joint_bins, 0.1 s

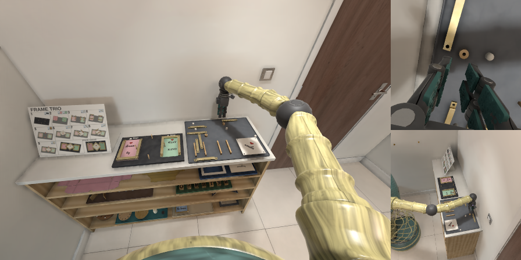R joints 89 30 80 48 97 82 -69, 1002 -337 97, -1 0 -100, -100 5 1, 25. Torso joints 706. Base. Head -9 40. Camera 134 -14 713, 75 -11 -65, -15 -99 0

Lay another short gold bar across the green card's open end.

127 126 128 116 129 128 118 58 128 128 128 128 128 128
